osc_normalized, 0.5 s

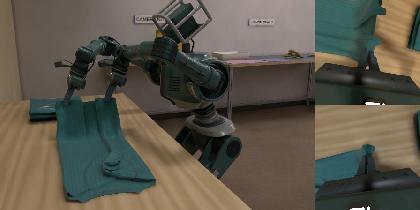R 589 -43 956, 41 -13 -90, -17 -98 6, 5. L 419 -19 957, 40 -13 -91, -17 -98 7, 9. Base. Camera 874 1318 1269, -45 -86 -24, -88 47 -1

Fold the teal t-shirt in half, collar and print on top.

[0.007, 0.064, 0.078, -0.014, 0.009, -0.001, 0.95, 0.007, 0.064, 0.076, -0.020, 0.006, -0.001, 0.85, 0.000, 0.000, 0.000]
